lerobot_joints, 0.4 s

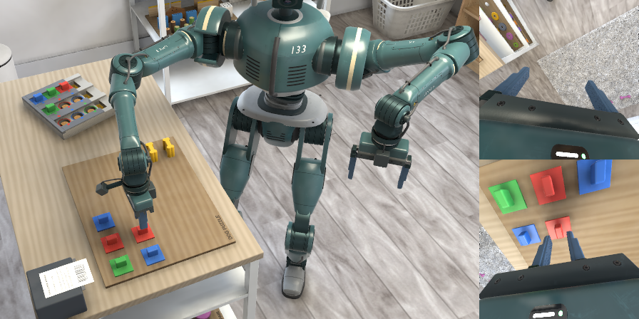R joints 95 31 -109 62 -78 78 78, 592 -247 918, 0 0 -100, -76 -65 0, 30. L joints -33 129 36 100 121 -81 30, 441 327 1086, 0 0 -100, 0 100 0, 110. Torso joints 392. Base. Camera 1539 248 2092, -72 -18 -67, -26 97 2
{"right_j1.pos": 95.0, "right_j2.pos": 30.8, "right_j3.pos": -108.9, "right_j4.pos": 61.5, "right_j5.pos": -78.1, "right_j6.pos": 78.1, "right_j7.pos": 78.1, "right_grip.pos": 27, "left_j1.pos": -33.3, "left_j2.pos": 128.9, "left_j3.pos": 36.2, "left_j4.pos": 100.1, "left_j5.pos": 120.8, "left_j6.pos": -81.4, "left_j7.pos": 30.4, "left_grip.pos": 100, "t1.pos": 392.5, "forward.pos": 0.0, "left.pos": 0.0, "turn_left.pos": 0.0}

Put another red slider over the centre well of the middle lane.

{"right_j1.pos": 91.6, "right_j2.pos": 30.0, "right_j3.pos": -109.3, "right_j4.pos": 59.9, "right_j5.pos": -79.1, "right_j6.pos": 75.1, "right_j7.pos": 77.9, "right_grip.pos": 9, "left_j1.pos": -33.3, "left_j2.pos": 128.9, "left_j3.pos": 36.2, "left_j4.pos": 100.1, "left_j5.pos": 120.8, "left_j6.pos": -81.4, "left_j7.pos": 30.4, "left_grip.pos": 100, "t1.pos": 392.5, "forward.pos": -0.1, "left.pos": 0.0, "turn_left.pos": 0.0}
